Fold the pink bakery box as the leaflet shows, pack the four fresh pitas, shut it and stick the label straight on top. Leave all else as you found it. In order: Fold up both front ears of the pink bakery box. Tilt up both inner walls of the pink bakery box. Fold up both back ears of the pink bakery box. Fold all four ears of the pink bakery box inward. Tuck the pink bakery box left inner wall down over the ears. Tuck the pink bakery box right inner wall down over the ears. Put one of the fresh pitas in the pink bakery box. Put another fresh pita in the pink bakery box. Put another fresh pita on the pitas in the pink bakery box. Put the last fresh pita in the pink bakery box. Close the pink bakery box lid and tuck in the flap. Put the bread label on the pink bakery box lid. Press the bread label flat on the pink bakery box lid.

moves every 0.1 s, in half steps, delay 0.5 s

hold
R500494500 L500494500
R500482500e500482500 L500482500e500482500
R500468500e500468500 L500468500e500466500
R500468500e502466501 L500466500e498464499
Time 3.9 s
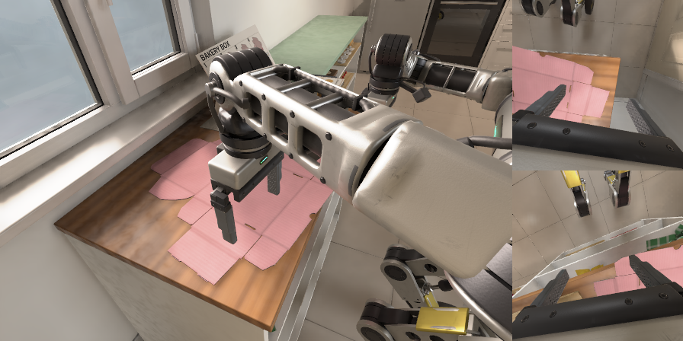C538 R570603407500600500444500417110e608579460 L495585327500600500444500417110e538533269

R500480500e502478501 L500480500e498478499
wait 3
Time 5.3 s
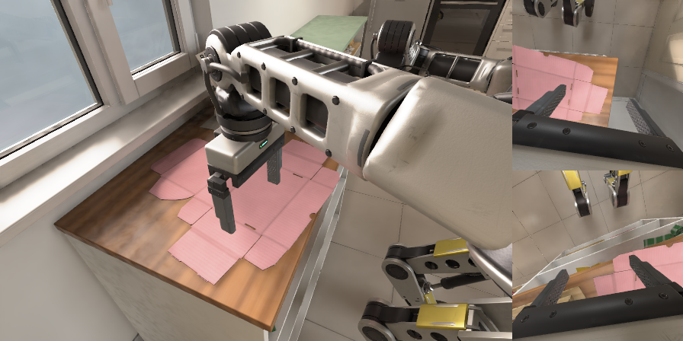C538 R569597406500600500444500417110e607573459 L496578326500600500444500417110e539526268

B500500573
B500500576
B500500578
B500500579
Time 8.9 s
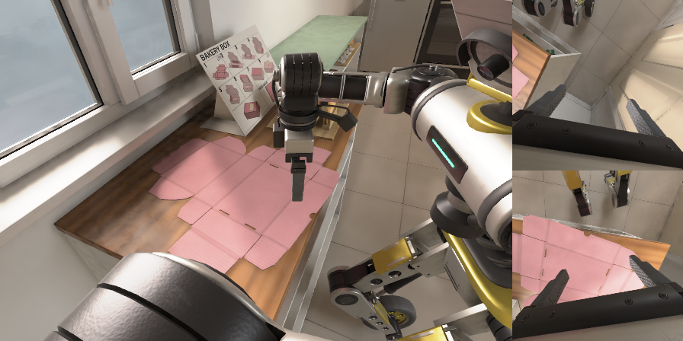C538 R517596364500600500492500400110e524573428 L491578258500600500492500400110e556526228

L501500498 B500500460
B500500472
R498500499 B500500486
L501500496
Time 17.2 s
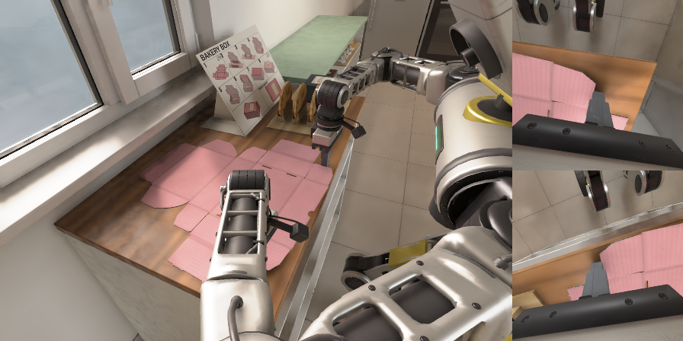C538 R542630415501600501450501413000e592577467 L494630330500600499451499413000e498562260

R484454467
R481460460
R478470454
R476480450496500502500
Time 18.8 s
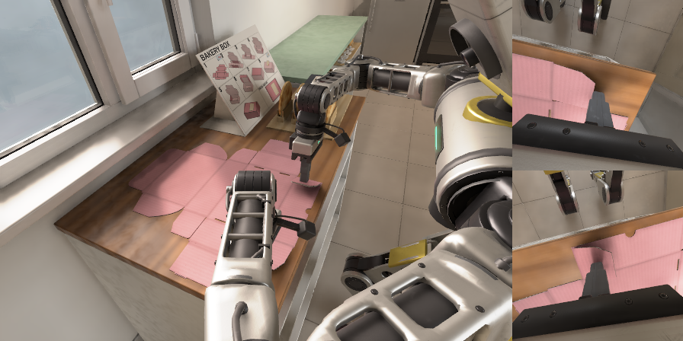C538 R525626391494599485458484411000e571580457 L496629330500600500457500410000e498562259

L516456533e491472528
L519462540
L523472545
L525484548
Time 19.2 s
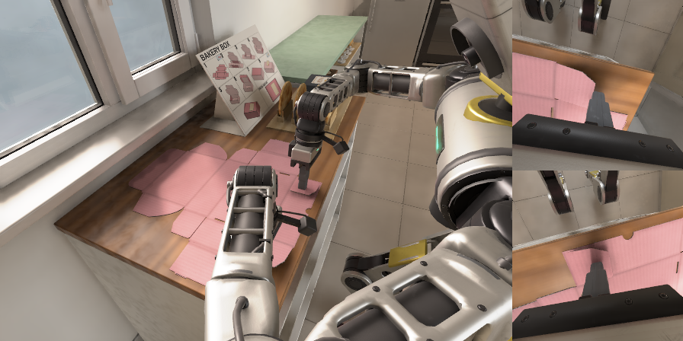C538 R524629390491598483458481411000e571582457 L497627330499600500457499410000e498561259

L526506551505500496500
L526530554510500492500
L525542556516500491500
R499514497 L525548553517500492500
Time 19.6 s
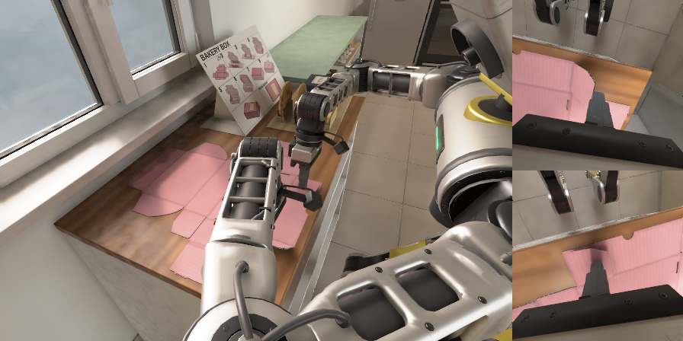C538 R524629390491598483458481411000e571581457 L499617336499600500457499410000e496556265

R500502500 L521550543516502494500
R502486501 L515546532514500493500e496522509
R504466508501500498500 L508538520511500495500e498518503
R507452512504500498500 L505522511
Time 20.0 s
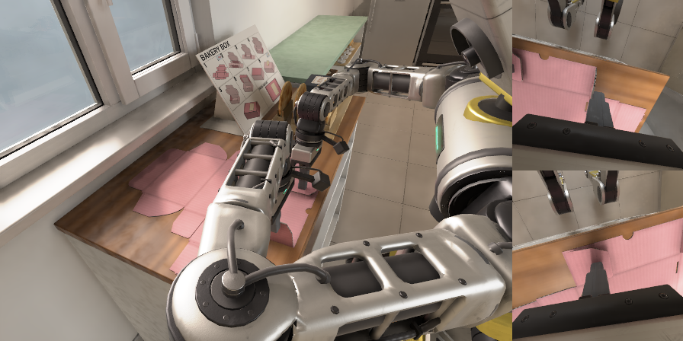C538 R524629390491598483458481411000e571581457 L504617347502600503458503410000e493555274

R505446513505500496500 L501494503
R505446513508500496500 L499472497498500499500
R505448513511500495500 L497444493494500501500
R505456511514500493500 L497428491492500504500
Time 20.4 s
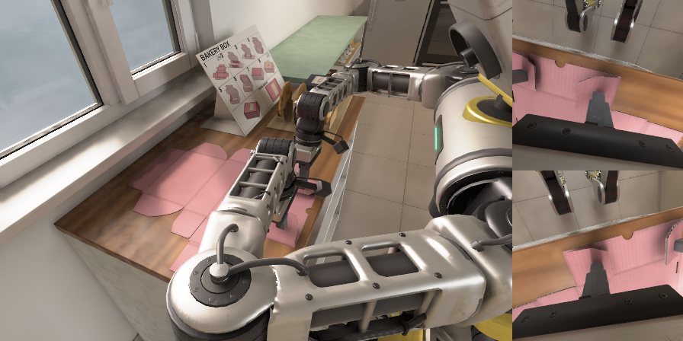C538 R524628390492598483458481411000e571581457 L509627356507599514458516411000e491562278

R503474507511500495500 L493430486488500507500
R500490510 L483440479486500507500
R497494551501500498500 L451458462488500504500
R491492595503500499500 L420480443493500503500e515494445
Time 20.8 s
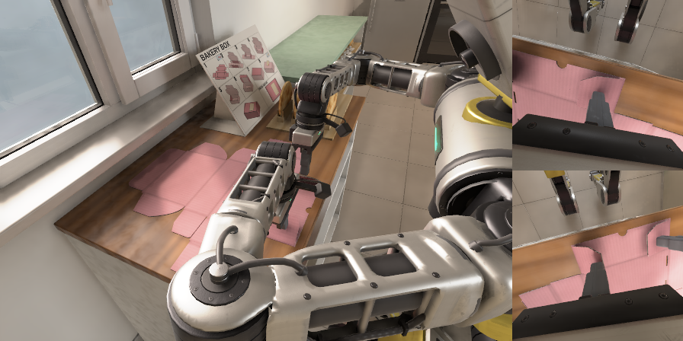C538 R525617392494599487458485411000e570575457 L509627357508598516458518411000e491562278

R492500615504500498500 L403498432496500502500e518506435
R496508620504500498500 L403508430496500502500e518514442
R496516620504500498500 L404516428496500502500e518518449
R497518619504500498500 L406518429496500502500e516516458
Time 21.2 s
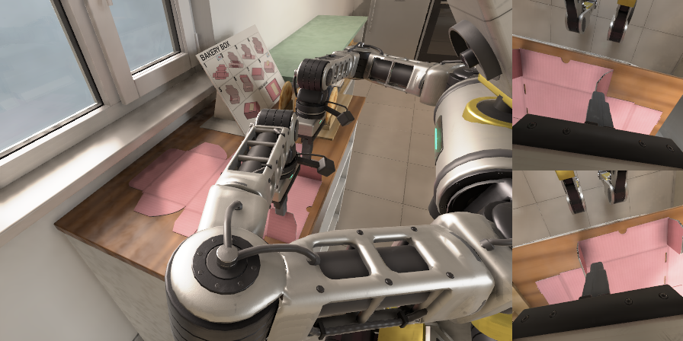C538 R526610394497600494457493410000e568570456 L507612354503600508457509410000e492554279

R497518619504500498500 L406518429496500502500e515516464
R498524614506500499500 L409524431496500502500e511518473
R497552587 L429552447496500502500e505520486
R499576555504500498500 L455576467495500504500
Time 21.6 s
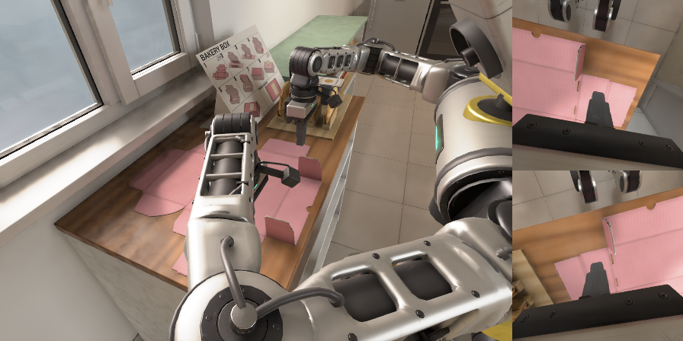C538 R524610417498600495457495410000e581570463 L489610340502600504457505410000e496555266

R499556526 L478556485
R499520509502500501500
L500500500
hold
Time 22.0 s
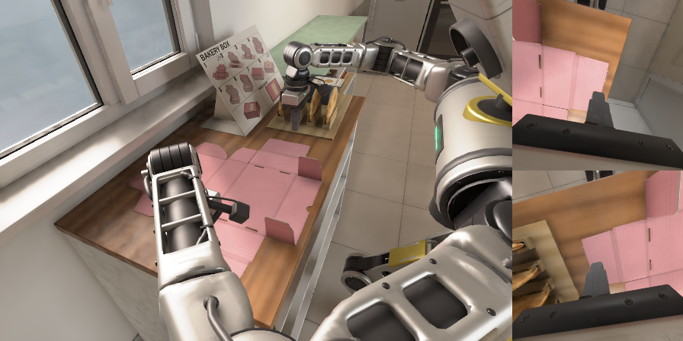C538 R524614442499600498457498410000e591571467 L469614325501600502457502410000e499558259

hold
hold
R499500497
hold
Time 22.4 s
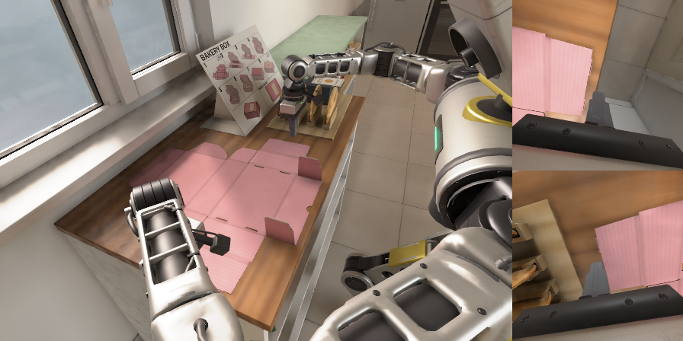C538 R523625450500600499457500410000e593574467 L462625320500600500457500410000e498562258

R498498499
hold
hold
hold
R496502509500498500500 L506500506500498500500
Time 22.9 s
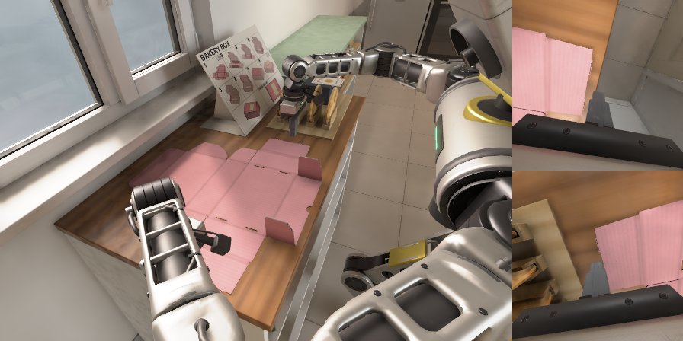C538 R523625450500600500457500410000e593574467 L462625320500600500457500410000e498562258

R493506514500496500500 L510504509500496500500
R493526510 L509526508
R496542499 L504544505
R495534489 L505534511
R494512484 L506512516
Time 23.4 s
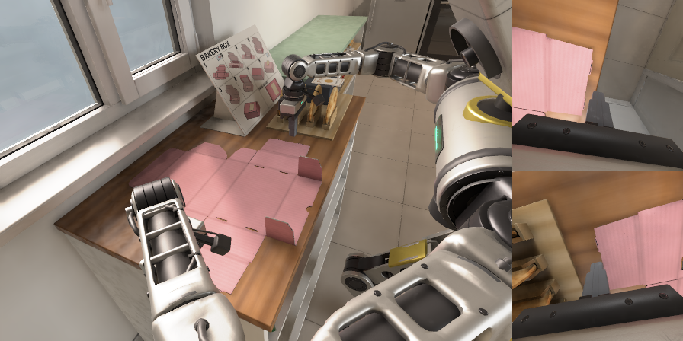C538 R523625450500600500457500410000e593574467 L462625320500600500457500410000e498562258

R496498488 L507498512
R497492491 L504494508
R495480489 L503480509
R495468487 L504466512
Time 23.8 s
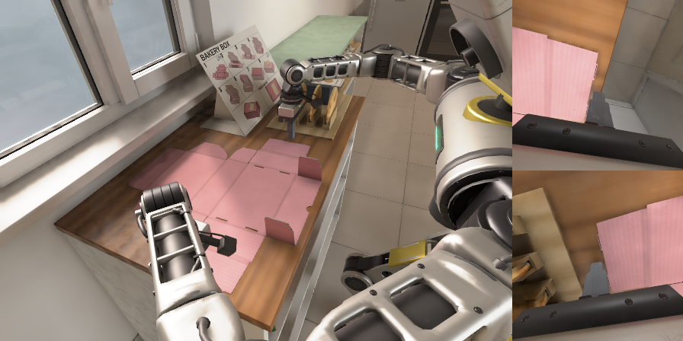C538 R522630451500600500459500409000e592576467 L464630322500600500459500409000e498564259

R492460483e488478499 L509460518
R490456476 L512458525e497476512
R485458468 L515458532e495478514
R482462462 L518460538e493486517
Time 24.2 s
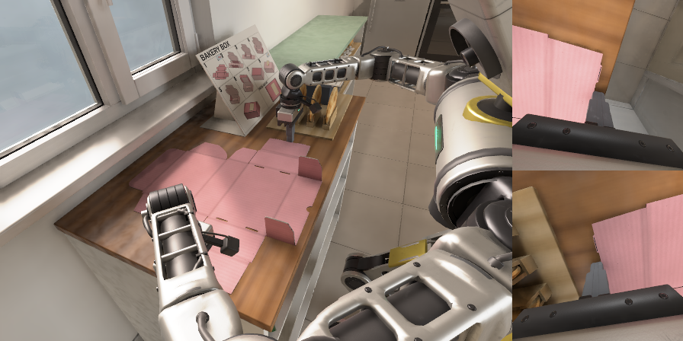C538 R521631450500600501458501409000e591577466 L465631323499600499459499409000e497564260

R480468455 L520468545e490488525
R478476451 L522476549e490486529
R475492447 L525490553
R479504452 L522506546
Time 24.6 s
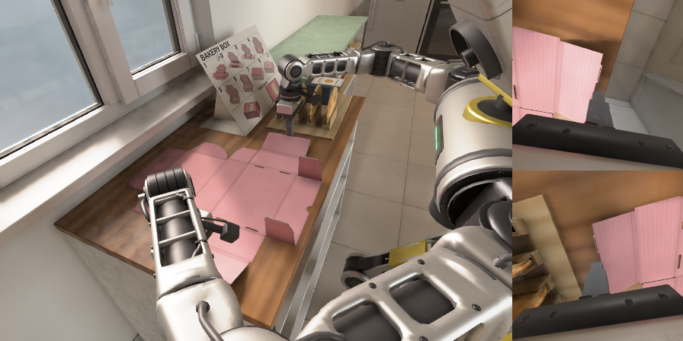C538 R520623448501600501458501409000e590573466 L465623325499600498459498409000e497561261

R496512492 L504516508
R515508534 L485508466
R525502556 L475502444
R520496557 L470496448
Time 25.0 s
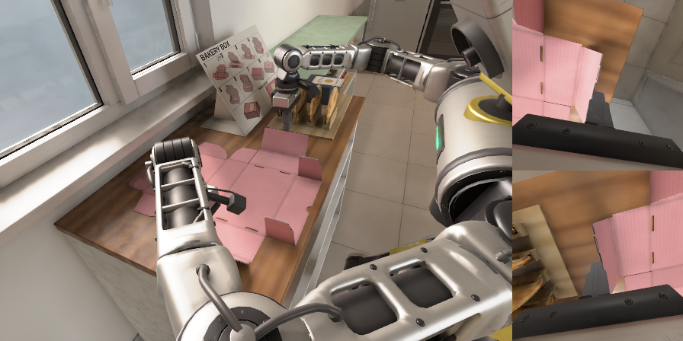C538 R517615441500600501458501409000e584570465 L469615333499600499459499409000e495557266

R484480549 L453478480
R445466538 L434466518
R418474522 L429476548e475480577
R410494509 L434494562
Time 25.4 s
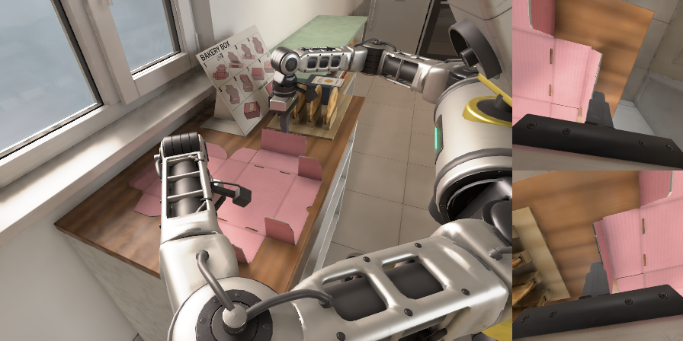C538 R516616439500600500459500409000e583571464 L470616335500600500459499409000e495558267

R411518496 L446516570
R421540485 L461542568
R446564473 L484564559
R469572467e476528479 L505572547
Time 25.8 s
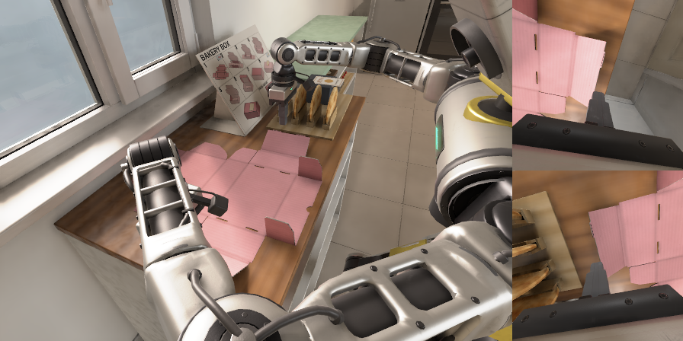C538 R513612449500600499459499409000e583569464 L460612330500600500459500409000e495557267

R487550477e490516491 L509550526
hold
R499502497
hold
